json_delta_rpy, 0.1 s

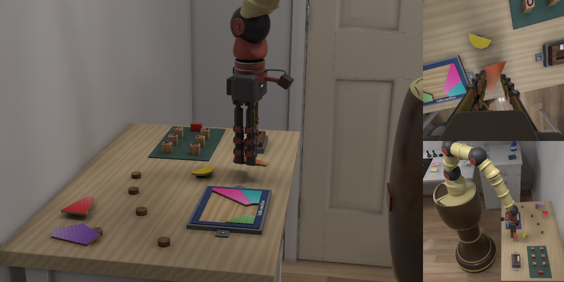R 469 -299 60, 0 0 -100, -22 -97 0, 36. Base. Camera 330 1019 533, 16 -93 -32, -99 -16 -1

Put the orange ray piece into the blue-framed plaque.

{"arm": {"position": {"x": 5.0, "y": 25.0, "z": 0.0}, "rotation": {"roll": -0.1, "pitch": 0.6, "yaw": -0.1}, "grip": 0.26}}
